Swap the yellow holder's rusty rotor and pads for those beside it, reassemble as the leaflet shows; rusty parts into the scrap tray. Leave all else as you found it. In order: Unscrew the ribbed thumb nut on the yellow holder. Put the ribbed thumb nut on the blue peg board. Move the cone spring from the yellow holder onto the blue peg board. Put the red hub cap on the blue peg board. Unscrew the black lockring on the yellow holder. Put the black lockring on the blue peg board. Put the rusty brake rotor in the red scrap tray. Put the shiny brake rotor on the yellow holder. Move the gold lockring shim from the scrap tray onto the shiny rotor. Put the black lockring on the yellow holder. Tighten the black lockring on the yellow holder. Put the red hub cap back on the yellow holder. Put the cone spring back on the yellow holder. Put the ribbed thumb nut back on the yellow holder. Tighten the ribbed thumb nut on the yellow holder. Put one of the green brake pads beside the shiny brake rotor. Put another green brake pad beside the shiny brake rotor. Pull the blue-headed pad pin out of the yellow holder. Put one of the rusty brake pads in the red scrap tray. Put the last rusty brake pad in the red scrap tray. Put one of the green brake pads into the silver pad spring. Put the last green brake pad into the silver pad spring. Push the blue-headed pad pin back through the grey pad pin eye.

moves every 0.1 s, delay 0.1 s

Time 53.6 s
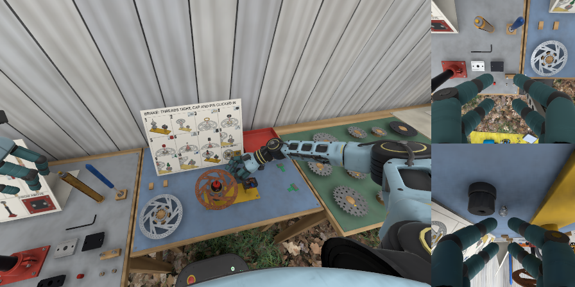C549 R520648338423563492510500401014t519485630i519515630m481515630r481485630e605570295 L400574291500600500598500520023t519520631i519480631m481480631r481520631e376540221

R500508499
R500504499
hold
hold
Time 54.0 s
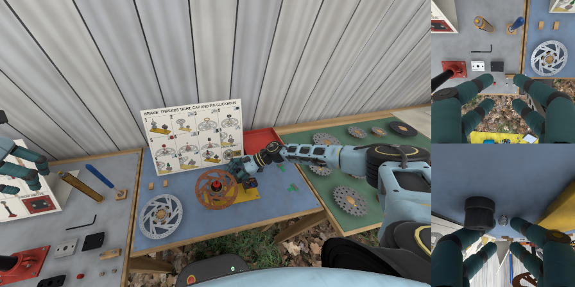C549 R520651338421561492510500400017t519483631i519516631m481516631r481484631e604572295 L400574291500600500598500520023t519520631i519480631m481480631r481520631e376540221

Rt500505500i500495500m500495500r500505500
hold
Rt500505500m500495500r500505500
Rt500505500i500495500m500495500r500505500
Rt500503500i500494500m500495500r500505500
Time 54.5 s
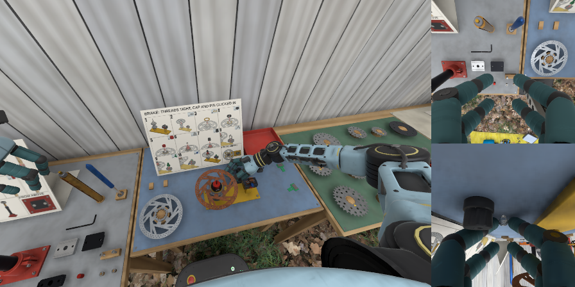C549 R520651338421561492510500400010t518488631i519514631m481512631r481488631e604573295 L400574291500600500598500520023t519520631i519480631m481480631r481520631e376540221

Rt500500499i500499500m500495500r500505500
Rt500499499m500495500r500505500
Rt500503499i500496498m500499499r500501499
hold
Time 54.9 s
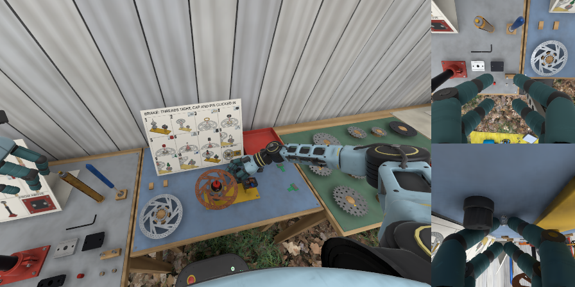C549 R520651338421561492510500400009t518488631i519513632m481507631r481493631e604572295 L400574291500600500598500520023t519520631i519480631m481480631r481520631e376540221

hold
Rt500502500
R501499500
R501498500
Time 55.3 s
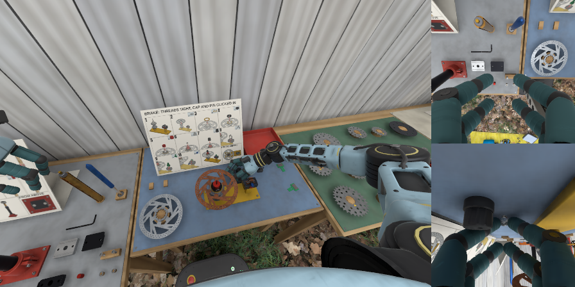C549 R520651338421561492510500400008t518490631i519513632m481508630r481492630e604572295 L400574291500600500598500520023t519520631i519480631m481480631r481520631e376540221

R501495500
R500492499
R500490499
R500490499
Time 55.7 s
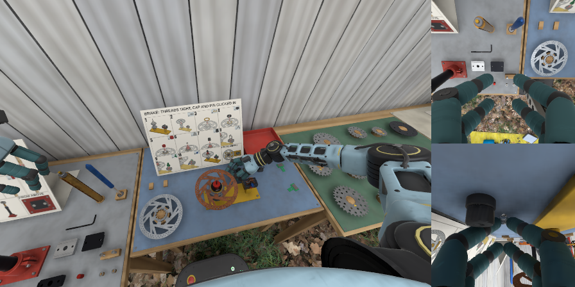C549 R520650338421561493510500400004t518490631i519511631m481508630r481492630e604572294 L400574291500600500598500520023t519520631i519480631m481480631r481520631e376540221

R500493499i500499500
R500495499t500505500i500497501m500497501r500503501
hold
Ri500496501m500496501
